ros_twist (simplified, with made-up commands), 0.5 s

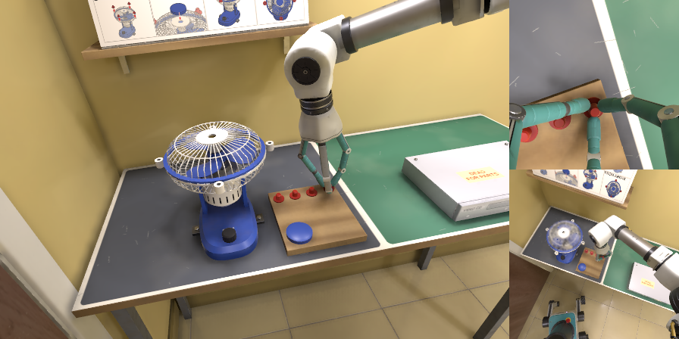R 523 -362 35, -5 -20 -98, -96 -26 10, 12, tips 0 -12 200, 9 6 199, -12 7 200. Base. Camera 182 62 454, 69 -45 -57, -59 -80 -8

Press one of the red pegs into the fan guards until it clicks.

twist: {linear: {x: 0.073, y: 0.073, z: 0.153}, angular: {x: 0.04, y: -0.01, z: 0.60}}
gripper: {position: 0.000}
thumb: {thumb_x: 0.000, thumb_y: 0.005, thumb_z: -0.002}
index: {index_x: -0.007, index_y: -0.005, index_z: -0.004}
middle: {middle_x: 0.002, middle_y: -0.002, middle_z: -0.001}
cmd_vel: {linear: {x: 0.000, y: 0.000}, angular: {z: 0.000}}
